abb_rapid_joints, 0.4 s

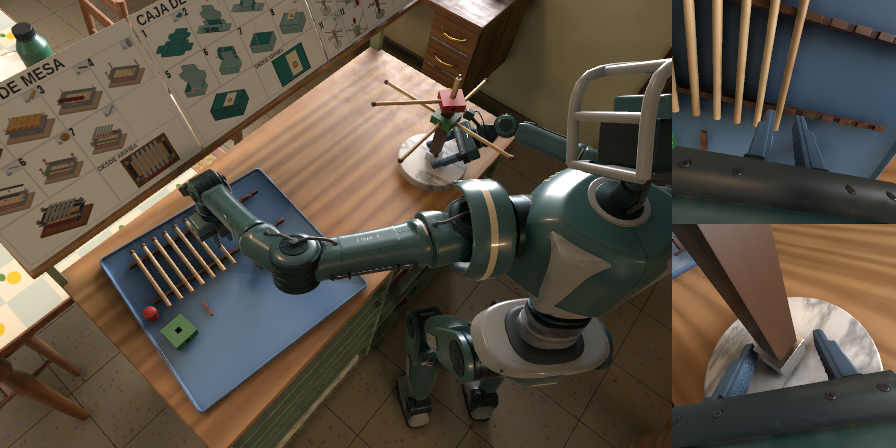R joints 51 13 -67 70 97 -45 -58, 497 119 860, 3 85 -52, 100 -4 0, 67. L joints 85 101 -103 70 -82 74 1, 241 706 894, 0 -1 -100, 55 -84 1, 22. Torso joints 409. Base. Camera -382 544 1916, 53 -10 -84, -11 -99 4
T_ROB_R: MoveAbsJ [50.7,12.8,-67.5,70.3,96.9,-45.2,-58.3], vmax, fine, tool0;
T_ROB_R: g_MoveTo 66.5;
T_ROB_L: MoveAbsJ [85.3,101.0,-103.1,69.9,-82.3,74.0,0.9], vmax, fine, tool0;
T_ROB_L: g_MoveTo 21.7;
Set_torso [408.7];
Set_base [0.0,0.0,0.0];

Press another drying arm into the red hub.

T_ROB_R: MoveAbsJ [50.4,12.0,-69.2,68.0,95.0,-45.4,-58.3], vmax, fine, tool0;
T_ROB_L: MoveAbsJ [84.7,97.8,-104.7,65.5,-80.5,72.4,-0.6], vmax, fine, tool0;
Set_torso [407.5];
